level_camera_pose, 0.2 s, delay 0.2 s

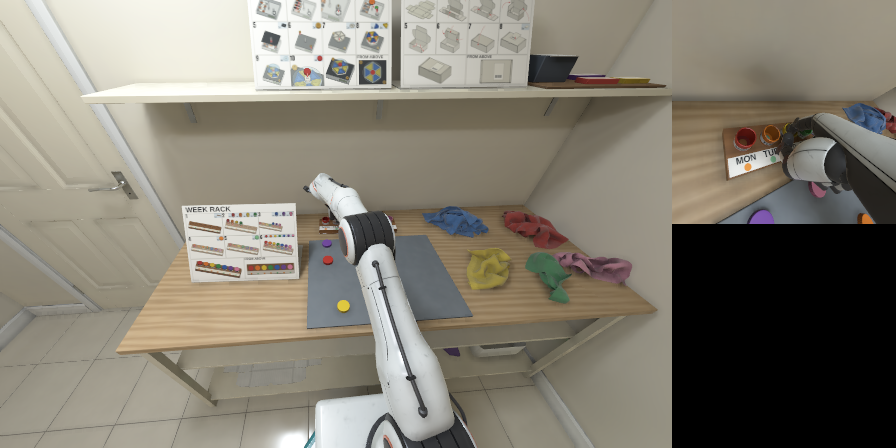R 5 689 812, -10 99 -10, 69 14 71, 0, tips 46 111 134, 42 156 172, 8 57 91, -14 54 84, -31 53 77. Base. Camera 736, 0 63 78, 100 0 0
R501672453490599490569514571000t500500500i500500500m500500500r500500500l500500500 B500500500

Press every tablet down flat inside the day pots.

R501670453490599489569515571000t501499500i499498501l501500501
